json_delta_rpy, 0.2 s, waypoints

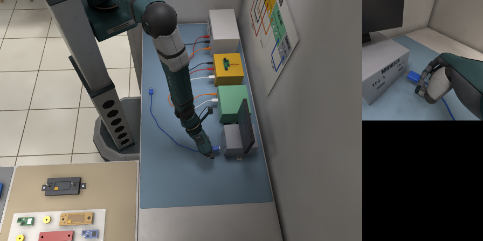R 167 -601 27, 37 -14 -92, -35 -94 0, 0, tips 18 36 106, 19 53 108, 7 45 64. Base. Camera -171 -873 1076, 26 39 -88, 85 -53 1

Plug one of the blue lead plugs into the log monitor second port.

{"arm": {"position": {"x": -0.5, "y": 0.1, "z": 0.5}, "rotation": {"roll": 0.1, "pitch": -0.1, "yaw": -0.1}, "thumb": {"thumb_x": 0.7, "thumb_y": 4.0, "thumb_z": -2.0}, "index": {"index_x": 0.7, "index_y": -3.9, "index_z": -2.1}, "middle": {"middle_x": 0.0, "middle_y": 0.0, "middle_z": -1.0}}, "base": {"forward": 0.1, "left": 0.0, "turn_left": 0.0}}
